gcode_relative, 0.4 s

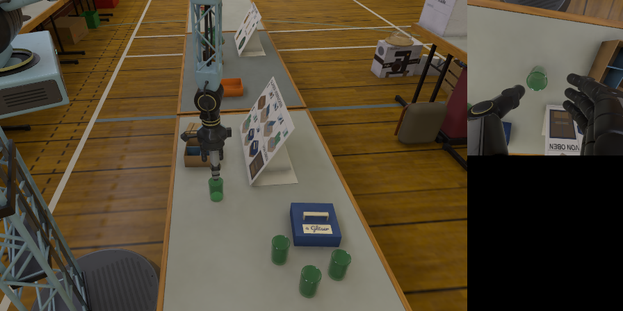R 549 -85 144, 1 2 -100, 32 95 2, 77, tips 0 -51 176, 30 49 178, 0 49 178, -30 49 178. Base. Camera 208 -919 893, 35 70 -62, 89 -46 -1

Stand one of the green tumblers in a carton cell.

G91 G1 X-1.6 Y-17.4 Z-10.4 A-0.5 B-0.1 C0.6 S77.5
